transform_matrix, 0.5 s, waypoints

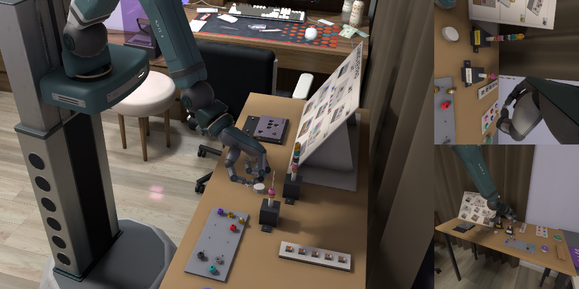R 617 -186 150, 32 -63 -71, 89 45 0, 3, tips 18 33 106, 18 58 108, 7 43 68. Camera 866 -936 828, -33 74 -58, 91 41 1
matrix: -0.318 0.894 0.316 0.617 0.635 0.448 -0.629 -0.186 -0.704 0.001 -0.710 0.150; gripper: 0.003; thumb: 0.018 0.033 0.106; index: 0.018 0.058 0.108; middle: 0.007 0.043 0.068

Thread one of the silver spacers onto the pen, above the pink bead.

matrix: -0.384 0.841 0.381 0.656 0.598 0.540 -0.592 -0.127 -0.704 0.001 -0.711 0.181; gripper: 0.000; thumb: 0.017 0.034 0.105; index: 0.018 0.056 0.107
